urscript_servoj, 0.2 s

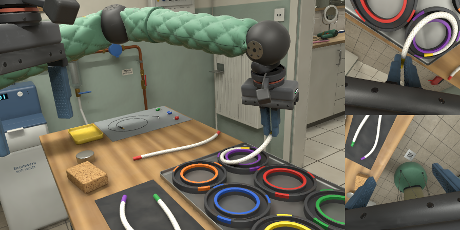R joints 91 27 -63 111 -79 115 -94, 641 -13 246, 0 0 -100, 0 -100 0, 110. L joints 111 41 -115 79 95 -85 103, 940 376 90, 8 20 -98, -93 36 0, 8. Torso joints 513. Camera 906 -298 363, -27 91 -32, 96 26 -8
servoj([1.5956, 0.4745, -1.0992, 1.9364, -1.3723, 2.0111, -1.6325]) # right
rq_move(0) # right
servoj([1.9379, 0.7219, -2.0008, 1.3765, 1.6584, -1.4889, 1.7991]) # left
rq_move(236) # left
set_torso([0.513])

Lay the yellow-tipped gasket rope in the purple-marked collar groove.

servoj([1.9383, 0.7187, -2.0077, 1.3764, 1.6502, -1.5016, 1.8432]) # left
rq_move(241) # left
